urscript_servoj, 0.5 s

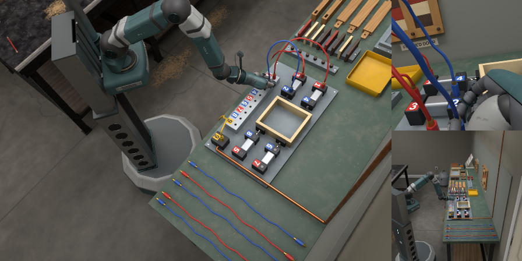R joints 21 54 112 -50 63, 657 -186 903, 74 29 -60, 40 -91 5, 0, tips 18 36 104, 19 56 107, 6 43 68. Torso joints 694. Base. Camera 326 -1014 2100, -3 50 -87, 96 -22 -16
servoj([0.3622, 0.9421, 1.9609, -0.8665, 1.1023])
rq_move(255)
set_thumb([0.018, 0.036, 0.104])
set_index([0.019, 0.056, 0.107])
set_middle([0.006, 0.043, 0.068])
set_torso([0.694])
set_base([0.000, 0.000, 0.0000])

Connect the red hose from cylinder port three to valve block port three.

servoj([0.3824, 0.6305, 2.2012, -0.6525, 1.1402])
rq_move(213)
set_thumb([0.017, 0.025, 0.107])
set_index([0.017, 0.068, 0.108])
set_middle([0.006, 0.043, 0.074])
set_base([0.000, 0.000, -0.0003])
